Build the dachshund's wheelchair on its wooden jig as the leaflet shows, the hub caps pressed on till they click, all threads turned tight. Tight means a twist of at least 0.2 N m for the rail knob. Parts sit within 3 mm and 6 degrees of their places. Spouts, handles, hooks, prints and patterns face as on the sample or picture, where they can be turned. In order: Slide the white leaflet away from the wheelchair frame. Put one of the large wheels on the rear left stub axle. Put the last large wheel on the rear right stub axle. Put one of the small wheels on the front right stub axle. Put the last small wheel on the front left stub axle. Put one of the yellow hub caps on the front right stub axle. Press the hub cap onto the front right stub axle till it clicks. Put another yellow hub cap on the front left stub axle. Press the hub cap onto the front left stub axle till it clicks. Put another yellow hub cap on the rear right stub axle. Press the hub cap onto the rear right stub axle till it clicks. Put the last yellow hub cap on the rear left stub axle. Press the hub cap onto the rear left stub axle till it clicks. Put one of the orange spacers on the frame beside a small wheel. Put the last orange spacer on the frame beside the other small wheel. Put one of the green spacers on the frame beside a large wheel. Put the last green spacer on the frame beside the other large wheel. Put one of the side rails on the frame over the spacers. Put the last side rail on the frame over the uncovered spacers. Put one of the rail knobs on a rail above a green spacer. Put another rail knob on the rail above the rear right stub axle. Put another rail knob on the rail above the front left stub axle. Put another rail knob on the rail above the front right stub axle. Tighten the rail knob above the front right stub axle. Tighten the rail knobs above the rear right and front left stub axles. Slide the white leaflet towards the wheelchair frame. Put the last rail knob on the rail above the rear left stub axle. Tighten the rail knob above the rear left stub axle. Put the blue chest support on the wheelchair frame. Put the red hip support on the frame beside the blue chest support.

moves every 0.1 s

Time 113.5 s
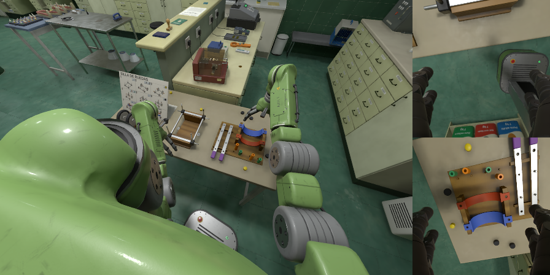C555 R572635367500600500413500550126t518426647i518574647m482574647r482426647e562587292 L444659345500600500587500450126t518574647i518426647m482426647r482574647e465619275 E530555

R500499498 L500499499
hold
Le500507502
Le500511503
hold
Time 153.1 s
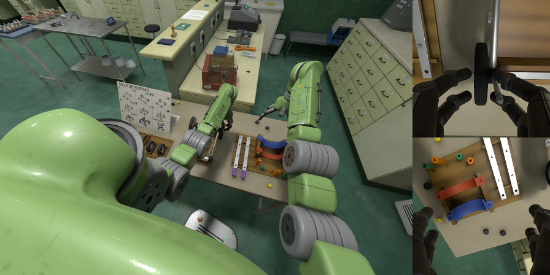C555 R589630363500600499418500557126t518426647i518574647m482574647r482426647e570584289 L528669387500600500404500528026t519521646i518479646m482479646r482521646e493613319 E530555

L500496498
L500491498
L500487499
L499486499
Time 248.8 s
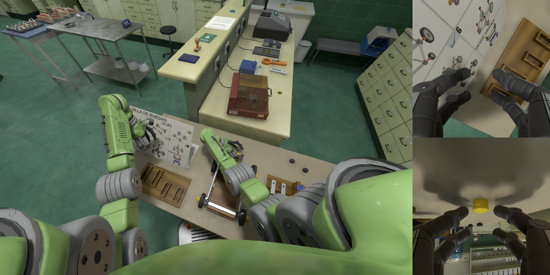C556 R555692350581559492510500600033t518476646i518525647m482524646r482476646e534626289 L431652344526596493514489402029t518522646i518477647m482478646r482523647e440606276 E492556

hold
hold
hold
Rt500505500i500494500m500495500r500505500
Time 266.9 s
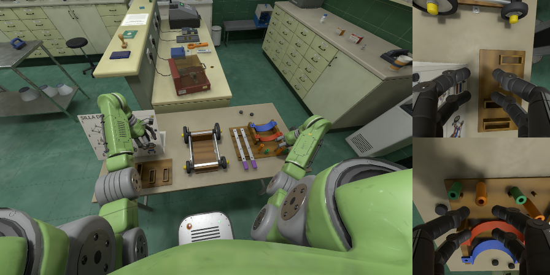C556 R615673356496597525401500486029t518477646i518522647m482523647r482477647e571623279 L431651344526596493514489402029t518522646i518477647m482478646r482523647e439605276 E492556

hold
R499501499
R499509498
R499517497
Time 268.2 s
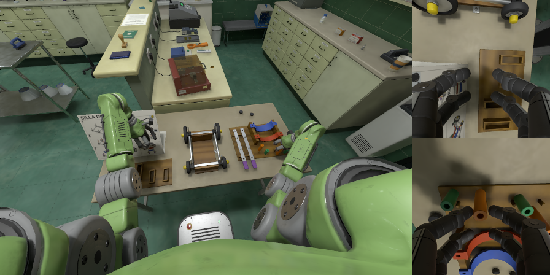C556 R615681356496597525401500486018t518483646i518517647m482517647r482482647e571626278 L431651344526596493514489402029t518522646i518477647m482478646r482523647e439605276 E492556

Rt500501500i500497500m500498500r500502500
Rt500503501i500496501m500496501r500504501
Rt500498501i500502501m500498501
Rt500501499i500496498m500498499r500502499
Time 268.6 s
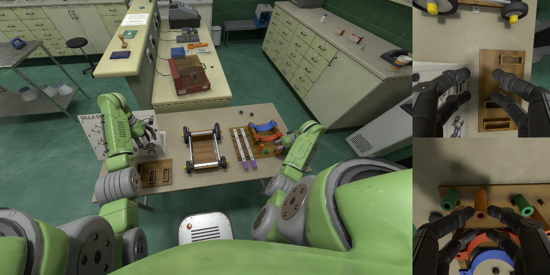C556 R615681356496597525401500486016t518484647i518516647m482514647r482486647e571626278 L431651344526596493514489402029t518522646i518477647m482478646r482523647e440605276 E492556

Rt500509496i500485493m500488494r500512494
Rt500519492i500473488m500477488r500523488
Rt500522491i500471486m500475487r500525487
R500499499r500519490
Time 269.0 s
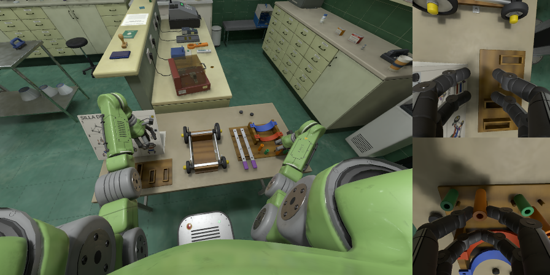C556 R615681356496597525401500486012t518485646i518513646m482505643r482494643e571626278 L431651344526596493514489402029t518522646i518477647m482478646r482523647e439605276 E492556

Rm500481490r500519490
hold
Ri500471485
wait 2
R499490499
R499481499
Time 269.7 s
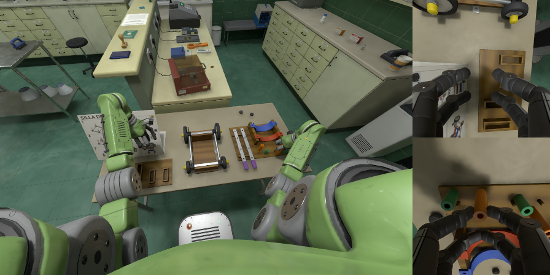C556 R615679356496597525401500486011t518486646i518513646m482505643r482495643e571625278 L431651344526596493514489402029t518522646i518477647m482478646r482523647e439605276 E492556

R496479499
R491480500
R478478503497500499500
R465476505494500498500
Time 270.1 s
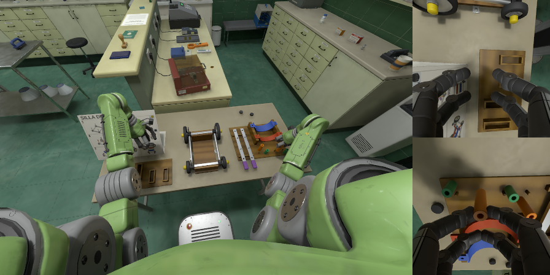C556 R610670357497597524401501486011t518486646i518513646m482505643r482495643e569623279 L431651344526596493514489402029t518522646i518477647m482478646r482523647e439605276 E492556

R456477505492500498500
R452480504492500498500
R449483503493500498500
R449485501494499498500
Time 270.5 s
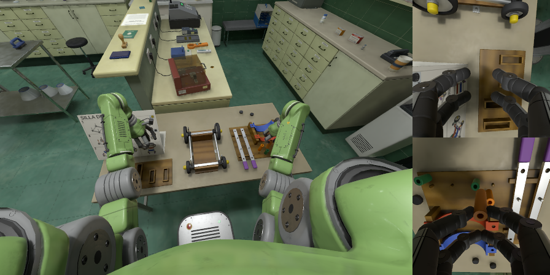C556 R590662358501599513401503486011t518486646i518513646m482505643r482495643e562620280 L431651344526596493514489402029t518522646i518477647m482478646r482523647e440605276 E492556

R449486498495499499500
R449488495496500500500
R449488492
R449488490e485494490 Le500501501
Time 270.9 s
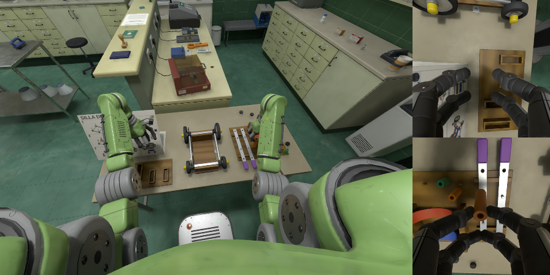C556 R568656356503600508401504485011t518486646i518513646m482505643r482495643e555617279 L431651344526596493514489402029t518522646i518477647m482478646r482523647e440605276 E492556

R450488487501500501500
R451488484503500502500
R453487481504500502500
R455486478506500503500
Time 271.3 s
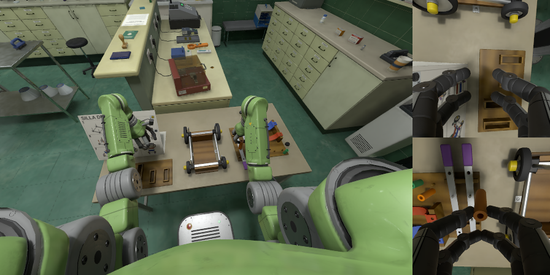C556 R546652350502599512401504486011t518486646i518513646m482505643r482495643e550618271 L431652344526596493514489402029t518522646i518477647m482478646r482523647e440606276 E492556

R457485475507500504500
R459484473508499504500
R464484474507499504500
R471486476505500503500
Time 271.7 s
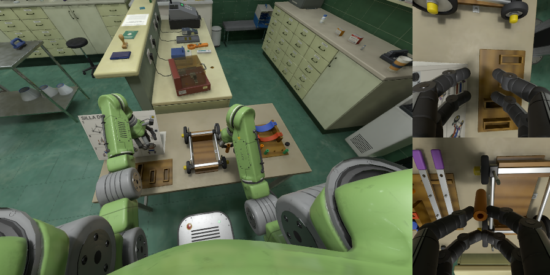C556 R528645340497597524401501485011t518486646i518513646m482505643r482495643e549621260 L431652344526596493514489402029t518522646i518477647m482478646r482523647e440606277 E492556

R482492483
R491499491
R497501497
hold
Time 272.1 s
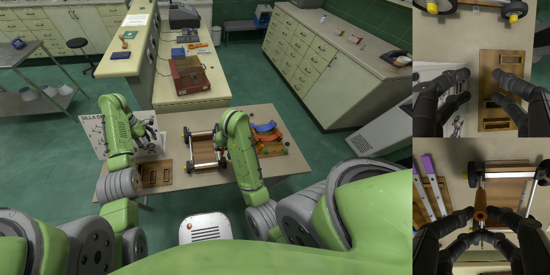C556 R522643335496597526401500486011t518486646i518513646m482505643r482495643e549621257 L431652344526596493514489402029t518522646i518477647m482478646r482523647e440606277 E492556

hold
hold
hold
hold
R501500499
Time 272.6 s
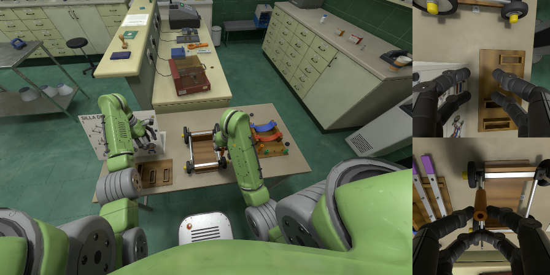C556 R523643335496597525401500486011t518486646i518513646m482505643r482495643e549621257 L431652344526596493514489402029t518522646i518477647m482478646r482523647e440606277 E492556

hold
R501500499
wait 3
R501501498501500500500
R500503498
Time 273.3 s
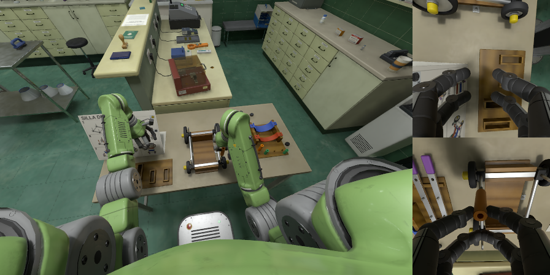C556 R523643335496597526401500486011t518486646i518513646m482505643r482495643e549622256 L431652344526596493514489402029t518522646i518477647m482478646r482523647e440606276 E492556

R500503498501500499500
R500503499
R500504499
R500504499
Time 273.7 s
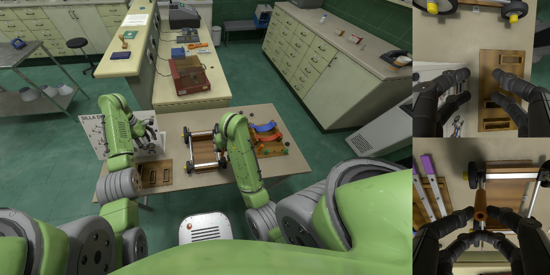C556 R523645335497596527401501486011t518486646i518513646m482505643r482495643e549623256 L431652344526596493514489402029t518522646i518477647m482478646r482523647e440606277 E492556

R501504499
R501504499
R501504499
R500504499
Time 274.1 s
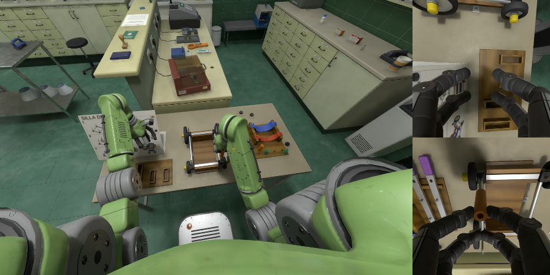C556 R523647335497596527401501486011t518486646i518513646m482505643r482495643e550624255 L431652344526596493514489402029t518522646i518477647m482478646r482523647e440606277 E492556

hold
hold
hold
R501509499
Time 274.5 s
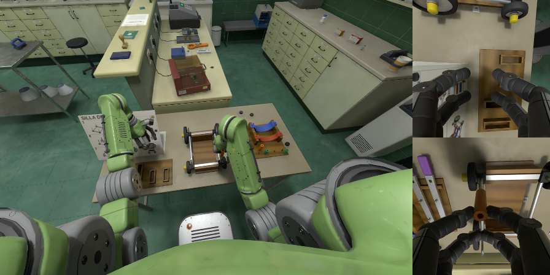C556 R523648335497596527401501486011t518486646i518513646m482505643r482495643e550625255 L431652344526596493514489402029t518522646i518477647m482478646r482523647e440606277 E492556

R501518499
R501524499
R500525499
R500526499
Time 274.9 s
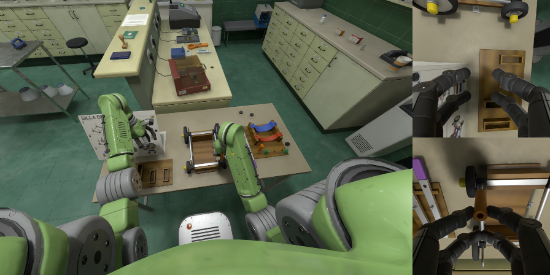C556 R523658335497596526401501486011t518486646i518513646m482505643r482495643e551630253 L431652344526596493514489402029t518522646i518477647m482478646r482523647e440606277 E492556

R500524499
R501519499
R501512499t500515493i500478490m500485492r500515492
R500506499t500505498i500492497m500495498r500505498
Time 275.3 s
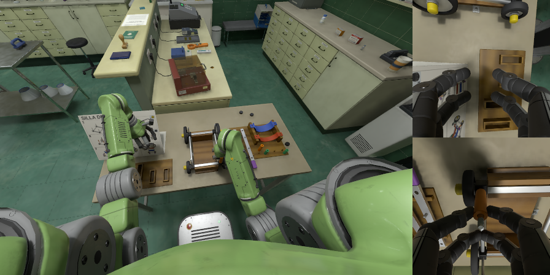C556 R523667335497596526401501486012t518486646i518513646m482505643r482494643e551633251 L431652344526596493514489402029t518522646i518477647m482478646r482523647e440606276 E492556

Rt500499500i500501500m500501500r500499500
Rt500499500i500501500m500501500r500499500
Rt500499500i500502500m500501500r500499500
Rt500498500i500502500m500502500r500498500
R501499499t500494500i500506500m500508501r500493501
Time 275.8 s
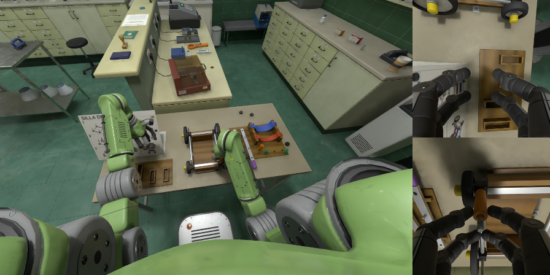C556 R523667335497596527401501486018t518482647i518516647m482508644r482491644e551633251 L431652344526596493514489402029t518522646i518477647m482478646r482523647e440606277 E492556

Rm500511502r500490502
Rt500497500m500511502r500490502
Rr500493502
Rm500504501r500495501
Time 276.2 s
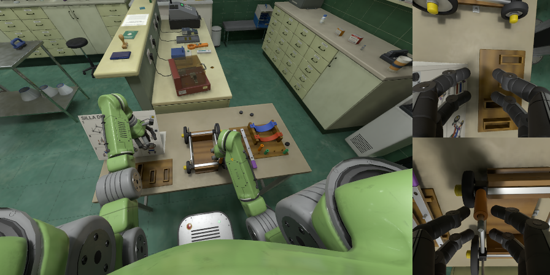C556 R523667335497596527401501486027t518478647i518521647m482519646r482481646e551633251 L431652344526596493514489402029t518522646i518477647m482478646r482523647e440606277 E492556

R500497499m500503501r500497501
R500494499
R500492499
R501492499
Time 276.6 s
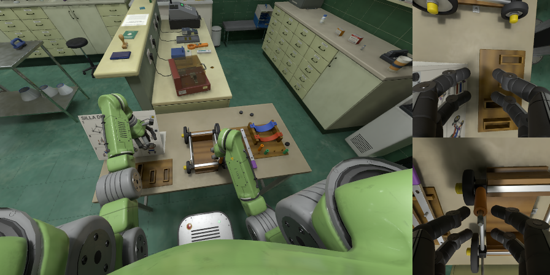C556 R523665335497596527401501486027t518478647i518521647m482521646r482479647e551633251 L431652344526596493514489402029t518522646i518477647m482478646r482523647e440606277 E492556

hold
hold
hold
R503494509i500501500m500501500r500499500
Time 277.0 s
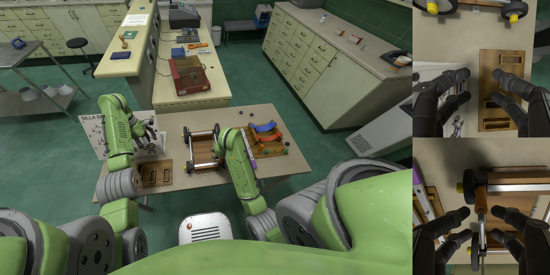C556 R523664335497596527401501486027t518478647i518521647m482521646r482479647e551632251 L431652344526596493514489402029t518522646i518477647m482478646r482523647e440606277 E492556

R507489520498499500500
R516490531495497500500t500499500
R527494539493495500500r500499500
R538498538493494500500
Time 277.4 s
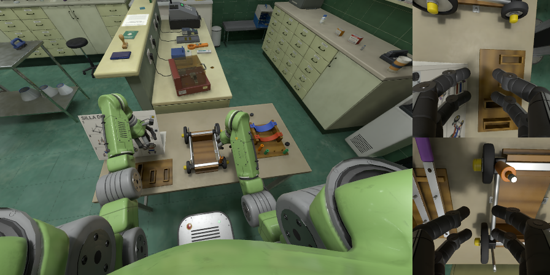C556 R532660350496598518402499480029t518477647i518522647m482522646r482478647e548628266 L431652344526596493514489402029t518522646i518477647m482478646r482523647e440606277 E492556

R545502532495494500500
R549506524497494500500
R552508518499495500500
R553510512501495500500
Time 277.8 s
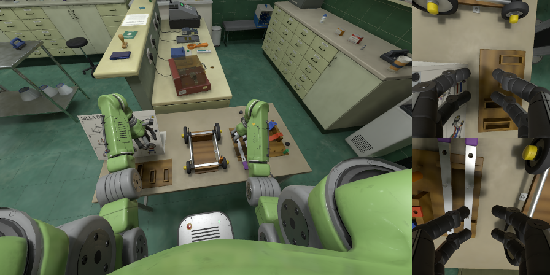C556 R553663360493599513404497472029t518477647i518522647m482522646r482477647e552625278 L431652344526596493515489402029t518522646i518477647m482478646r482523647e440606276 E492556

R553511509503494500500
R554512505505494500500
R553512502506495500500
R549512499507495500500
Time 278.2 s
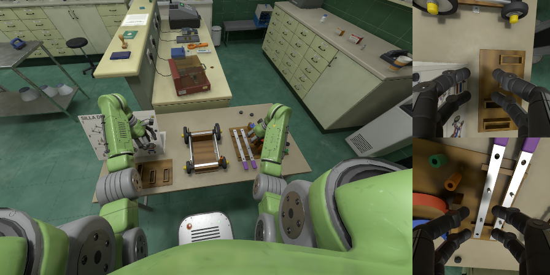C556 R576669363491598519407498463029t518477647i518522647m482522646r482477647e559626280 L431652344526596493514489402029t518522646i518477647m482478646r482523647e440606276 E492556

R542511496506496500500
R528511495504498500500
R514511496
R505506498501500499500
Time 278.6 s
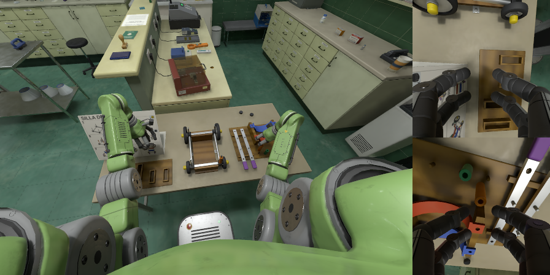C556 R587674362489597523408499460029t518477647i518522647m482522646r482477647e562628278 L431652344526596493514489402029t518522646i518477647m482478646r482523647e439606276 E492556

hold
hold
hold
hold
hold
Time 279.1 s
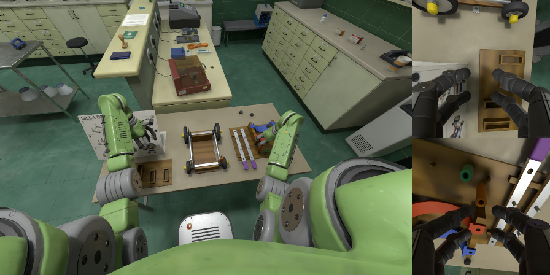C556 R587674362490597524408500460029t518477647i518522647m482522646r482477647e563628278 L431652344526596493514489402029t518522646i518477647m482478646r482523647e440606276 E492556

R499509499
R499519499
R500518498
R500512499
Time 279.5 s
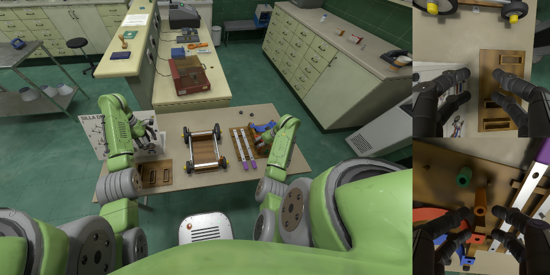C556 R587680362490597524408500460029t518477647i518522647m482522646r482477647e562630277 L431652344526596493514489402029t518522646i518477647m482478646r482523647e440606276 E492556

R500506499
hold
hold
Rt500503500i500497500m500498500r500503500
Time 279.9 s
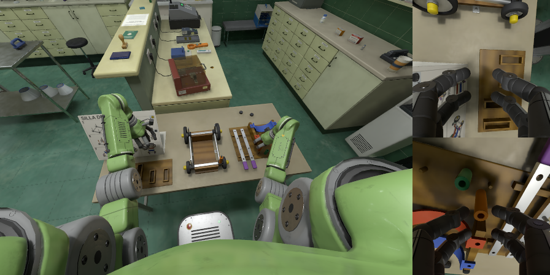C556 R587682362490597524408500460029t518477647i518522647m482522646r482477647e562631277 L431652344526596493514489402029t518522646i518477647m482478646r482523647e440606276 E492556

Rt500508500i500491500m500492500r500509500
Rt500502499i500497499m500497499r500503499
Rt500508497i500488496m500487496r500512496
Rt500504500i500496500m500497500r500504500
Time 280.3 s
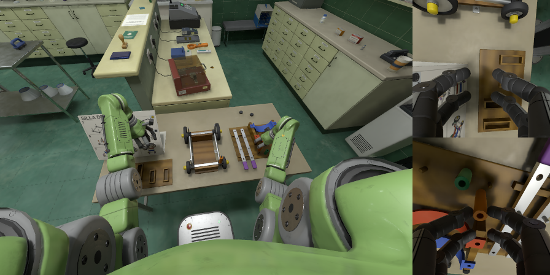C556 R587682362490597524408500460015t518484645i518514645m482513645r482487645e562631277 L431652344526596493514489402029t518522646i518477647m482478646r482523647e440606276 E492556

Rt500502501m500498501
Rt500496501i500503501m500500502r500500502
Rt500506498i500489496m500492497r500508497
Rt500514494i500479490m500481491r500519491
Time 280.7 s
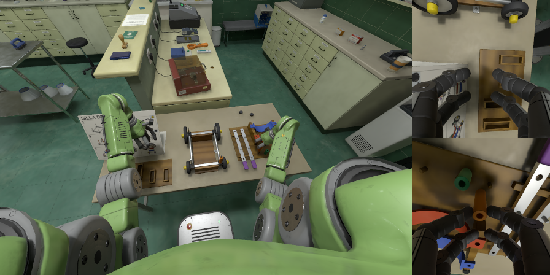C556 R587682362490597524408500460014t518484646i518513646m482509645r482491645e562631277 L431652344526596493514489402029t518522646i518477647m482478646r482523647e440606276 E492556

Rt500522490i500471485m500474485r500526485
Rm500480489r500520489
hold
hold
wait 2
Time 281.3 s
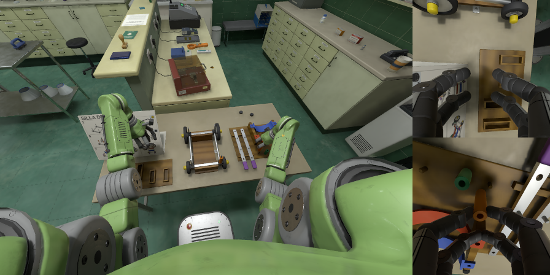C556 R587682362490597524408500460011t518485646i518513645m482505643r482495643e562631277 L431652344526596493514489402029t518522646i518477647m482478646r482523647e440606276 E492556

R500490499
R499480499
R495470499499500500500
R488465498498500500500
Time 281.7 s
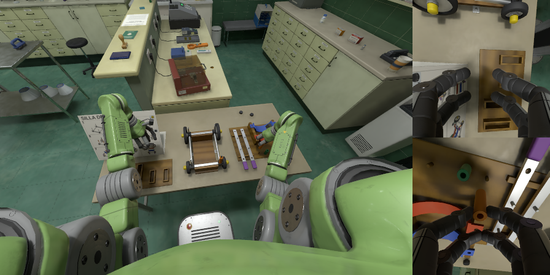C556 R585672362490597523408500460011t518485646i518513645m482505643r482495643e562629278 L431652344526596493514489402029t518522646i518477647m482478646r482523647e439606276 E492556

R476464497496500500500
R464468496494500501500
R455474496493500501500
R451481494493500501500
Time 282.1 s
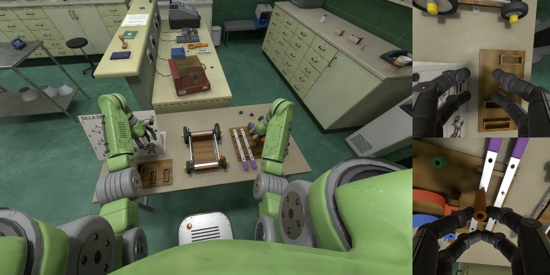C556 R569659360490598515408496461011t518485646i518513645m482505643r482495643e559624280 L431652344526596493514489402029t518522646i518477647m482478646r482523647e440606276 E492556

R450486492493500501500
R449490491494500500500
R449491490496500500500
R450493488497500501500
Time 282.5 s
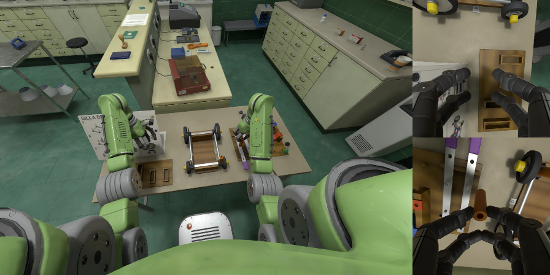C556 R547655356490599508408494461011t518485646i518513645m482505643r482495643e552621279 L431652344526596493514489402029t518522646i518477647m482478646r482523647e440606276 E492556

R450493486
R450494484
R451494483
R452493483501500501500
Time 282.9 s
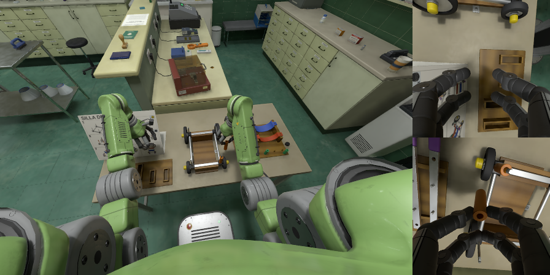C556 R525652349490599508408494462011t518485646i518513645m482505643r482495643e547621276 L431652344526596493514489402029t518522646i518477647m482478646r482523647e440606276 E492556

R452491482503499501500
R453491480503500501500
R454490478504500501500
R454489477506500500500
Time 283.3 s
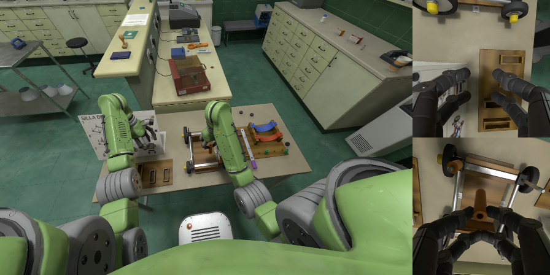C556 R505648341490599514408496461011t518485646i518513645m482505643r482495643e542623272 L431652344526596493514489402029t518522646i518477647m482478646r482523647e440606276 E492556

R455487477507500500500
R457487476507500501500
R461487478505499501500
R468489481503499500500
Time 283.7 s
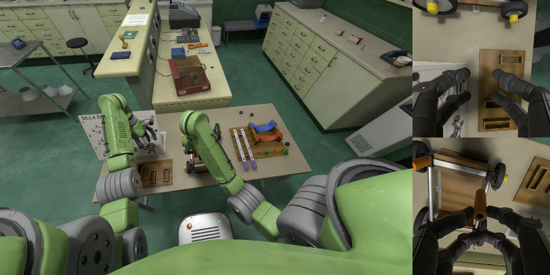C556 R486643331490597523408500461011t518485646i518513645m482505643r482495643e537624269 L431652344526596493514489402029t518522646i518477647m482478646r482523647e440606277 E492556

R479495487502500500500
R490501492
R497502497
hold
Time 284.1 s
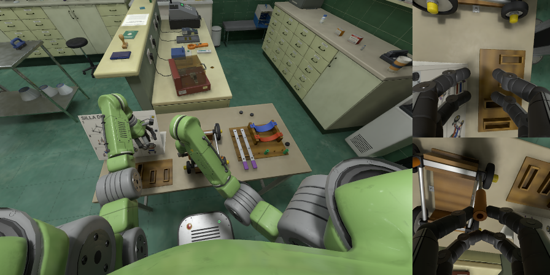C556 R482643329490597524408501461011t518485646i518513645m482505643r482495643e534624268 L431652344526596493514489402029t518522646i518477647m482478646r482523647e440606276 E492556

hold
R502499499500500501500
hold
hold
hold
